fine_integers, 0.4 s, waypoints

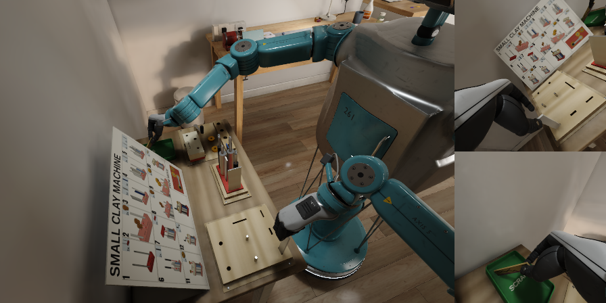R 727 -340 98, 48 5 -88, 31 -94 12, 0, tips 16 38 124, 17 53 125, 6 44 66. L 457 172 149, 1 0 -100, -100 3 -1, 11, tips 15 -28 125, 15 -65 125, 6 -44 75. Base. Camera 658 340 667, -22 -65 -72, -94 35 -3
72684,-34042,9837,29638,5262,7722,0,1577,3824,12440,1654,5340,12531,648,4445,6603,45689,17180,14923,-21901,22469,-105,1080,1522,-2845,12468,1509,-6480,12545,622,-4371,7465,0,0,0

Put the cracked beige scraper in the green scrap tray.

70359,-35126,7148,29659,5257,7686,40,1707,4378,12283,1656,4932,12428,648,4346,6725,45704,17190,14911,-21902,22467,-98,1111,1544,-2814,12444,1450,-6565,12542,613,-4376,7497,-9,12,0
